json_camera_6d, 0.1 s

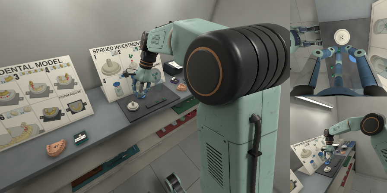R -31 -6 578, -22 84 50, 2 -50 86, 8, tips 0 -11 147, 11 7 147, -9 6 146. Base. Camera 462, 0 -75 -66
{"arm": {"position": [-0.031, -0.006, 0.578], "rotation": [-0.976, -0.200, -0.090, 0.024, -0.504, 0.864], "gripper": 0.008, "thumb": [0.000, -0.011, 0.147], "index": [0.011, 0.007, 0.147], "middle": [-0.009, 0.006, 0.146]}, "base": [0.000, 0.000, 0.000]}

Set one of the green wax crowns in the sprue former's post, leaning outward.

{"arm": {"position": [-0.045, -0.008, 0.581], "rotation": [-0.935, -0.069, -0.348, -0.285, -0.439, 0.852], "gripper": 0.004, "thumb": [0.000, -0.009, 0.146], "index": [0.009, 0.005, 0.146], "middle": [-0.008, 0.005, 0.146]}, "base": [0.000, 0.000, 0.000]}
